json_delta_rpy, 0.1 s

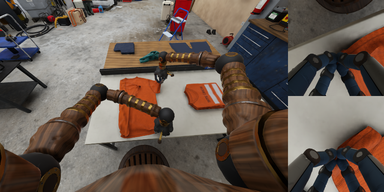R 780 -238 78, 0 -7 -100, -2 100 -7, 4, tips 0 -10 180, 12 1 180, 0 14 180, -12 2 180. L 302 -161 53, 0 -6 -100, -36 93 -6, 0, tips 0 11 179, 8 1 180, -1 -8 181, -14 -1 178. Base. Head -5 55. Camera 110 -8 805, 57 -5 -82, -9 -100 0

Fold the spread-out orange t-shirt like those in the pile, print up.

{"right": {"position": {"x": 0.0, "y": 6.0, "z": 6.6}, "rotation": {"roll": -0.7, "pitch": -0.1, "yaw": 0.0}, "grip": 0.00}, "left": {"position": {"x": -0.8, "y": 2.5, "z": 2.8}, "rotation": {"roll": -0.7, "pitch": -0.2, "yaw": 0.0}}}
